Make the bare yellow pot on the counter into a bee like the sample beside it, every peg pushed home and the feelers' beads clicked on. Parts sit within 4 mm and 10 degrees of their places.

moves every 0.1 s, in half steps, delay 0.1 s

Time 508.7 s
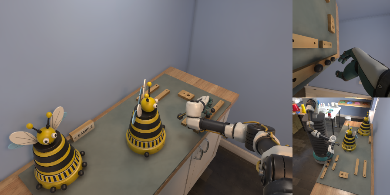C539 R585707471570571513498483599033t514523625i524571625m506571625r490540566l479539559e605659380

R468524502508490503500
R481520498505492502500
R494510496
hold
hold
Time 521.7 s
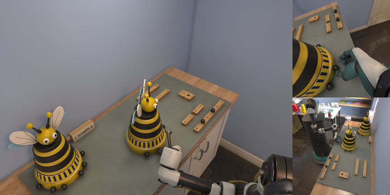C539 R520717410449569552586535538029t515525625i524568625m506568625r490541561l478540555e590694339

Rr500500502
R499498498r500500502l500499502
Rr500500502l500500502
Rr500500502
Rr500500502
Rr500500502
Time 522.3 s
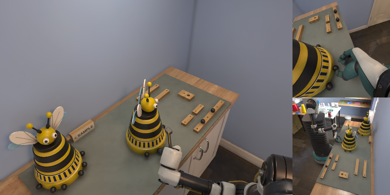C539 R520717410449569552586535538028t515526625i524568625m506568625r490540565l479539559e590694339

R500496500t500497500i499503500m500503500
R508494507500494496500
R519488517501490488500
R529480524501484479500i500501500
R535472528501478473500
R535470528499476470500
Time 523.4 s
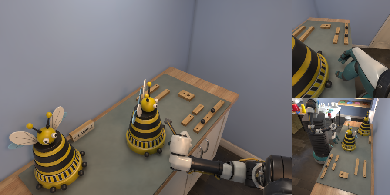C539 R533709419465586537578505563033t515523625i523571625m506571625r490540566l479539559e605681359

R527480514498478468500
R527484514498478468500
R524486513496478469500
R522488514497478466500
R522490514497478466500
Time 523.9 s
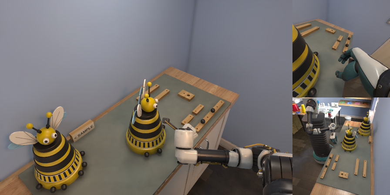C539 R541705423484594529562487577033t515523625i523571625m506571625r490540566l479539559e611671368

R522494514498478468500
R520496515498478468500
R518498516498478468500
R518500520497478466500
R519502522497478466500
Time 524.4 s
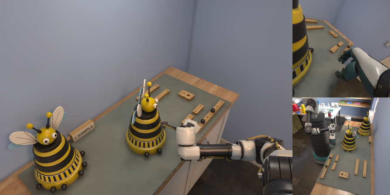C539 R547705427504597526542475587033t515523625i523571625m506571625r490540566l479539559e613667371

R517504523497480466500
R518504525500480467500
R518506529500480467500
R520506533499480465500
R519508535499480465500
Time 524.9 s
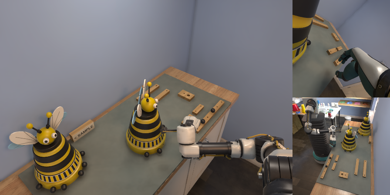C539 R554707433528592527517468593033t515523625i523571625m506571625r490540566l479539559e613666371

R520508537499480465500
R522510541499480465500
R521508545499482465500
R523508549499482465500
R524506551499482465500
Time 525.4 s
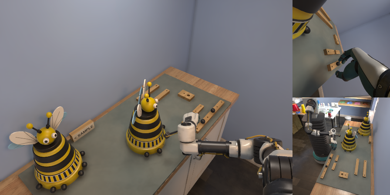C539 R560709444550581531491469595033t515523625i523571625m506571625r490540566l479539559e611668371

R529512551500484467500
R529518548501486471500
R527520538500488478500
R523518525499492483500
R514510511500496491500
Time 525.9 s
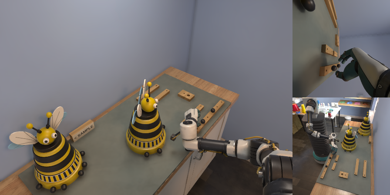C539 R568713457565565538471475592034t515523625i523571625m506571625r490540566l479539559e609669370

hold
R499496498
hold
hold
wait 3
R512506506
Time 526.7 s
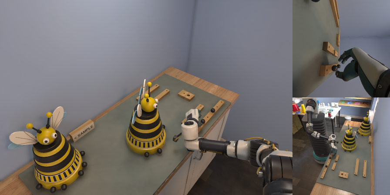C539 R570714459567563539468477592034t515523625i523571625m506571625r490540566l479539559e608670370

R521518512
R527522514
R523520511
R520516510
R518514509
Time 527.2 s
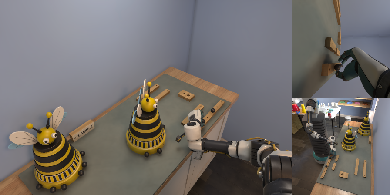C539 R575719462567563539468477592034t515523625i523571625m506571625r490540566l479539559e609670370

R512506506
R503500501
hold
Rt500506500i500495500m500496500
hold
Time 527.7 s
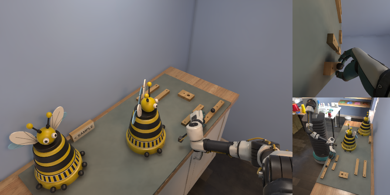C539 R577721463567563539468477592033t515523625i523571625m506571625r490540566l479539559e609670370

Ri500495500m500496500
Rt501505500i500495500m500496500
Rt501505500i500495500m500496500
Rt501500500i500494500m500496500
Rt501503499i500498499m500499500
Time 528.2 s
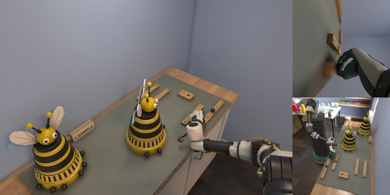C539 R577721463567563539468477592021t514529625i524565626m506565625r490540566l479539559e609670370

Rt501508498i499497499m500498499r500500499l500500499
Rt502514496i499496498m500497498r500500497l501500497
Rt501512497
Ri499494498m500496498r500500497l501501497
Rr500500497l501501497
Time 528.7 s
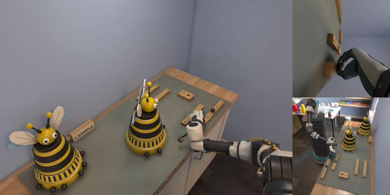C539 R577721463567563539468477592020t515530624i524564625m506565625r490540563l479539556e609670370

hold
Rm500496499r500500497l500500498
Rr500500497l500500498
hold
Rr500501497l500501498
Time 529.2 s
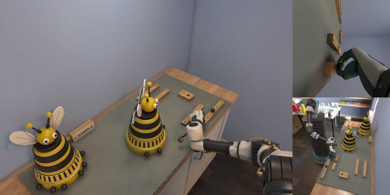C539 R577721463567563539468477592020t514530624i523564625m506565625r491540558l479540553e609670370

hold
R497496499
Rr499501499l500501499
hold
hold
Rt502511497r500502499
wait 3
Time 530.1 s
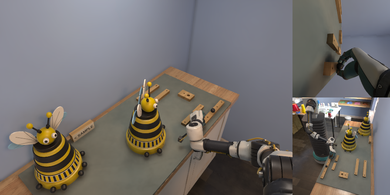C539 R577721463567563539468477592020t514530624i523564625m506565625r490543556l478541551e609670370

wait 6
R498476501
R497456499
R493444499495500504500
R484444499488502508500
R467448500480504514500
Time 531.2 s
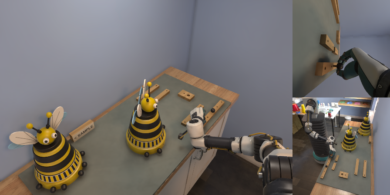C539 R576713463566565538468478592020t515530624i523564625m506565625r490543556l478541551e613660375

R452454501471504518500
R444460504466504523500
R448468507466506523500
R457476512468508522500
R464480513468508522500
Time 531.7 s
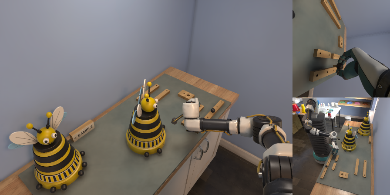C539 R564705464554582517475497597020t515530624i523564625m506565625r490543556l478541551e607651384

R471486514468510522500
R476490514468512522500
R480496509471514523500
R484498508474514525500
R488502503474516525500
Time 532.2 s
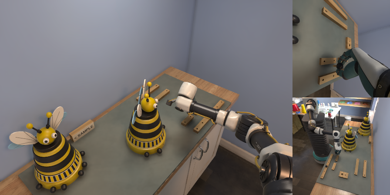C539 R557703467537592488483520597020t515530624i523564625m506565625r490543556l478541551e594653386

R491506500477518526500
R491512495480520527500
R492516493482522526500
R490518487482522528500
R486522480485522529500
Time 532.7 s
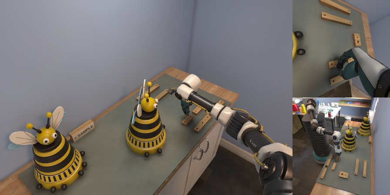C539 R553707467510593465493535593020t515530624i523564625m506565625r490543556l478541551e589652388

R485522474487524528500
R483524468487524528500
R478528464490524529500
R474530459490524529500
R468532456490524529500
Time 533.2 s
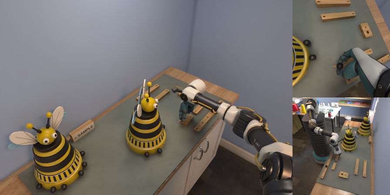C539 R548714461482588457500544590020t515530624i523564625m506565625r490543556l478541551e597650387

R461532455490524531500
R456528454491522528500
R456522459491520524500
R463514469493514519500
R472506478493508514500
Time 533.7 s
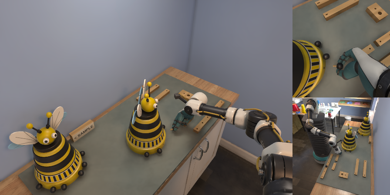C539 R537722450452576456506552585020t515530624i523564625m506565625r490543556l478541551e605648386

R484500490
hold
Rt501510498i500495499
R500498496
Rt501511497
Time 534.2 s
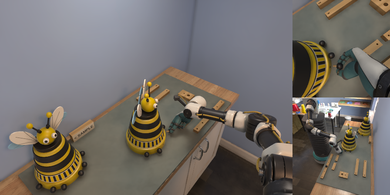C539 R533723448446572456506555583020t515530624i524564625m506564625r490543556l478541551e605650385

R500498496500500500500
hold
hold
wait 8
R497498493500498500500
R493498490499496503500
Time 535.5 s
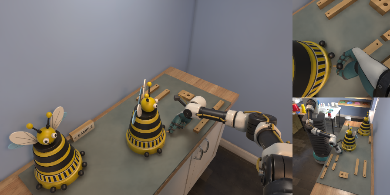C539 R533723448446572457506555584019t515530624i524564626m506564625r490543556l478541551e605650385

R490498489499494503500
hold
hold
R497498495
R495498494
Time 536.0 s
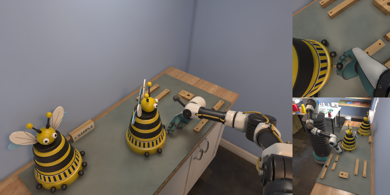C539 R531723447446571455503555584019t515530624i524564626m506564625r490543556l478541551e605651385

R493498494
hold
R496498495
R496498495
R496498495
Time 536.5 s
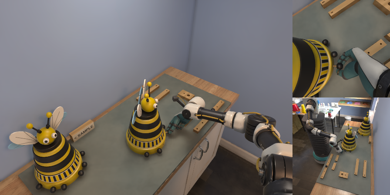C539 R530723446446571455503555584019t515530624i524564626m506564625r490543556l478541551e604652384

R496498495
R496498495
R493498494
R490498494
R488498494
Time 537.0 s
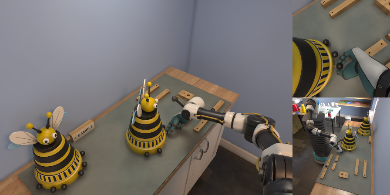C539 R529723446446571455503555584019t515530624i524564626m506564625r490543556l478541551e604652384

R488498494
R488500494
R488500493
R488498493
hold
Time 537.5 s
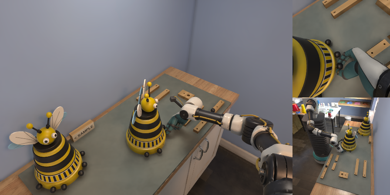C539 R527723446446571455503555584019t515530624i524564626m506564625r490543556l478541551e602655383

hold
R500498496
Ri499494498
hold
R498498496
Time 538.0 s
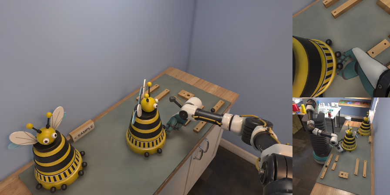C539 R527723446446571455503555584019t515530624i524564625m506564625r490543556l478541551e602654383

hold
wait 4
Rt501510498
Rt500505499i499497499m500498499
Rt500499500i500501500m500501500
Rt500498500i500503500m500503500
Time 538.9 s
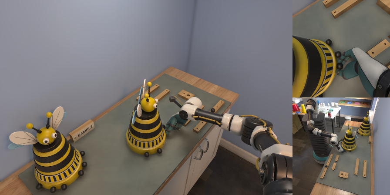C539 R526723446446571455503555584020t515529625i524564625m506564625r490543556l478541551e602655383

Rt500496500i500504500m500505500
hold
hold
Ri500501500m500505501
R499500498m500505502
Rm500506502
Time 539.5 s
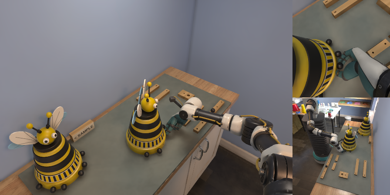C539 R526722445446571455503555584027t515525625i524568625m506566624r490543556l478541551e602655383

Rm500507502
hold
Rm500508502
R504492505
R515478513m500509502
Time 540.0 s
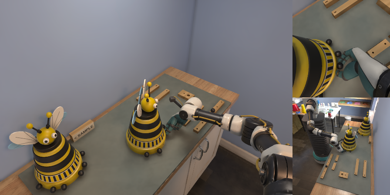C539 R526722445446571455503555584027t515525625i524569625m506566624r490543556l478541551e602655383

R522470518m500507501
R523466516m500499500r500499502l500499501
R518474509m500495499r500496504l500498505
R508484503r500499505l500499504
R501492497r500499503l500499503
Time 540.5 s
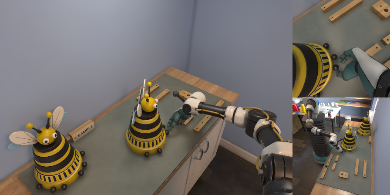C539 R531717450446571455502555583030t515525625i524569625m506571626r490541559l478540553e605647386

Rr500501505l501499504
Rl501499504
Rl501500504
Rr500500502
hold
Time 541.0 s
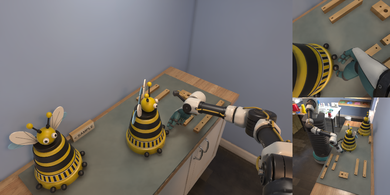C539 R531717449446571455503555583029t515525625i524569625m506570625r490541565l479539560e605647386

Rr500499501
R502496495
Rr500499501
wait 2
R515490508505498496500t500497500i499503500m500502500
R527484520510496489500
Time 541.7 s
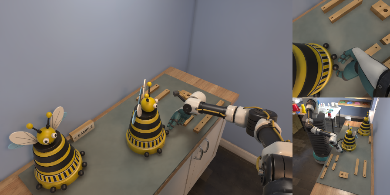C539 R531717449446571455503555583029t515525625i524569625m506570625r490540566l479539560e605646387

R530476530517494481500i500502500
R527472534522490476500
R521472534525488473500
R520476533526488472500
R519482531525488473500
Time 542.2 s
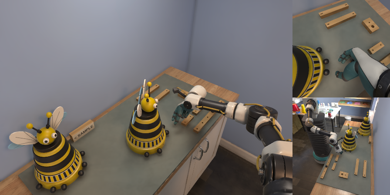C539 R538712458462585463504542591034t514522625i524571625m506571625r490540566l479539560e604644388

R521486530524486471500
R525490528524486471500
R528496526524488471500
R534498526524488471500
R538500524522486472500
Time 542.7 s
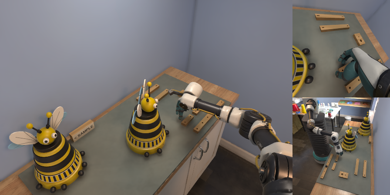C539 R546711468491598481501519598034t514522625i524571625m506571625r490540566l479539560e599651386

R542500522522486472500
R545500521524486471500
R551500518524488471500
R554500516521488470500
R558498515521488470500
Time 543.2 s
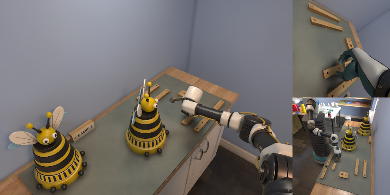C539 R557712474515599499493502600034t514522625i524571625m506571625r490540566l479539560e601653385

R559496512521488470500
R562492508521488470500
R564492505520490468500
R566490504520490468500
R566492504520490468500
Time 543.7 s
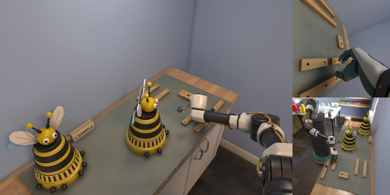C539 R573711478540590519481488597034t514522625i524571625m506571625r490540566l479539560e609649384

R561498507519490471500
R556506506514492473500
R541512507511494481500
R527512505507494488500
R513508500504496494500
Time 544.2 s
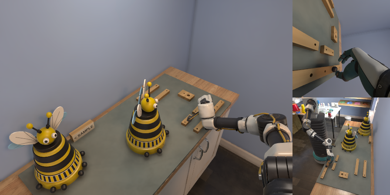C539 R589712481557574534470480593034t514522625i524571625m506571625r490540566l479539560e614649382

hold
hold
hold
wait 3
R509506505502500499500
R519516511
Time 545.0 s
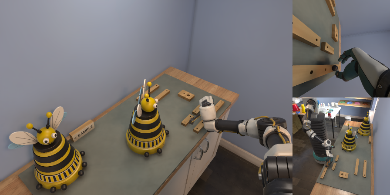C539 R591713482559572537468479592034t514522625i524571625m506571625r490540566l479539560e614652380

R523524511
R520520510
R518518509
R515514508
R510508502
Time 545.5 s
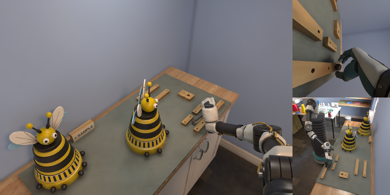C539 R596720486559572537468479592034t514522625i524571625m506571625r490540566l479539560e609660378

hold
hold
Rt501507500i500495500m500495500
hold
Ri500495500m500495500
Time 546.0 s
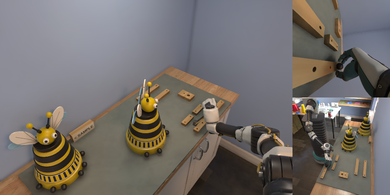C539 R597721486559572537468479592029t515525625i524569625m506569625r490540566l479539560e609660377

Rt500505500i500495500m500495500
Rt500505500i500495500m500495500
Rt500500499i500495500m500498500
R499496498499500498500t500505498i499499499m500499499
Rt501510497i499498499m500497498r500500497l500500498
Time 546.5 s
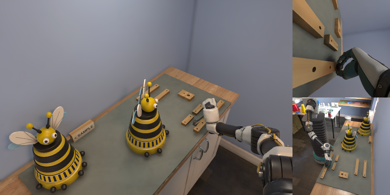C539 R597721486559572537467479592021t515528625i524563626m506564626r490540566l479539560e609660377

Rt501510498i499499499m500498499
Rt501508498i499497499m500497499r500500497l501500497
R498494496r500500497
Rr500500497l501500498
Rr500500497l500500498
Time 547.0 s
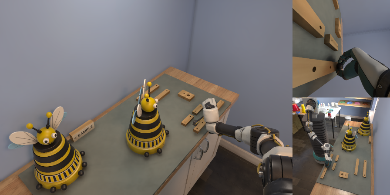C539 R597721486560571537467480592020t515529624i523564625m506565625r490540562l479539557e609661377

hold
Rt501507499r500501498l500500498
hold
R496494497
Rr499501499l500501499
hold
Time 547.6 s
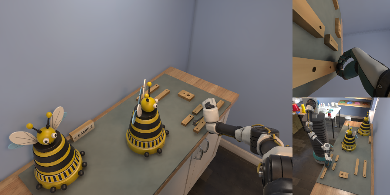C539 R597721486560571537467480592021t515529625i523564625m506565625r491541559l479539554e609661377

R498494496
Rr500501499l500501499
hold
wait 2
R499474498
R498452496503500501500
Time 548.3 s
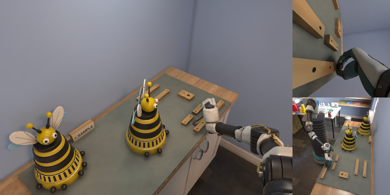C539 R597720486560571537467480592020t515529625i523564625m506565625r490542558l478541552e609660377

R490440494503502505500
R477446484505504511500
R450462469511508519500i500497499
R426478451517510525500
R419488446519510531500
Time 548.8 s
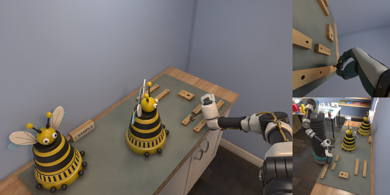C539 R590710483554575539473471592020t515529625i524564625m506565625r490542558l478541552e616646382

R424494448522510532500t500509497i500496499m499496498r500501499
R437496450519510531500l500500499
R445498451517510532500t500510497
R455496453518508533500t500508498r500500499
R461496455516508534500l500501499
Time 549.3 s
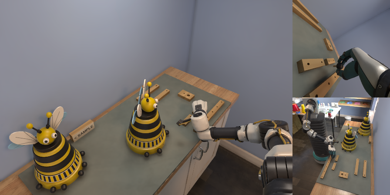C539 R572710470536579549492450586020t515530624i524564625m506565625r490543557l478541551e616653378

R467496454515508535500
R471498452511506537500
R475498452509506538500
R478498453506506537500
R479500452504508536500
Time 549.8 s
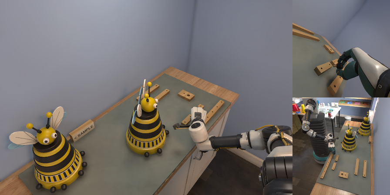C539 R563710459513581557515442580020t515530624i524564625m506565625r490543556l478542551e619656375

R479504450502508537500
R478506449500508538500
R475506448500506538500
R474510446498506537500
R471512443494508538500
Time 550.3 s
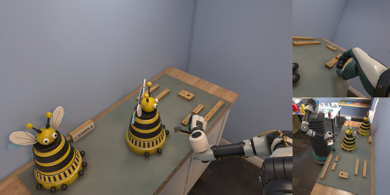C539 R557711447490581558538450577020t515530624i524564625m506565625r490543556l478542551e622659371

R465514441491508537500
R461516441491508537500
R455520437490508536500
R452522436490508536500
R446524437489508536500
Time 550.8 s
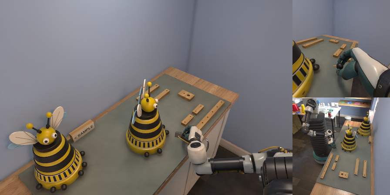C539 R545717430465577554559474576020t515530624i524564625m506565625r490543556l478542551e621674357

R442524439488508535500
R438522450489508532500
R439520465491510528500
R448514480495508522500
R464508490498506514500
